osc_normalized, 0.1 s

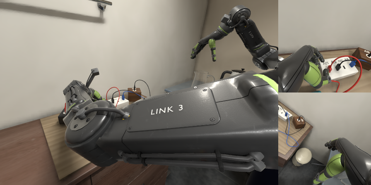R 414 -304 314, 0 0 -100, 100 0 0, 96, tips 15 -12 123, 21 106 124, 4 106 125, -13 107 122, -28 104 102. L 693 155 81, 0 -75 -66, -100 -1 0, 11, tips 18 -28 106, 17 -66 107, 6 -43 74, -10 -40 66, -21 -39 60. Base. Camera 125 431 378, 67 -64 -38, -67 -74 5

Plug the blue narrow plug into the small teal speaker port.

[0.000, 0.000, 0.000, 0.000, 0.000, 0.000, -1.00, 0.000, 0.000, 0.000, 0.000, 0.000, 0.000, 0.000, 0.000, 0.000, 0.000, 0.000, 0.000, 0.000, 0.000, 0.000, -0.003, 0.008, 0.090, 0.015, 0.002, 0.004, 0.82, 0.006, -0.022, -0.008, 0.001, 0.017, -0.007, 0.006, 0.000, -0.008, 0.000, 0.000, 0.000, 0.000, 0.000, 0.000, 0.000, 0.000, 0.000]
